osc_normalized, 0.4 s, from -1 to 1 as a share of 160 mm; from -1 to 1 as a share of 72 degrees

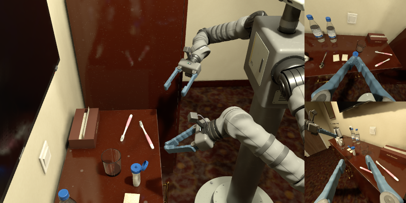R 442 25 240, 50 81 -31, 85 -53 0, 70. L 485 382 253, 77 -17 -61, -19 -98 4, 0. Camera 539 1072 998, 0 -78 -62, -100 0 0

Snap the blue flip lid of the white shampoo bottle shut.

[0.044, 0.303, -0.322, 0.041, -0.020, 0.001, -0.13, 0.051, -0.062, -0.388, 0.038, 0.103, -0.018, 1.00]
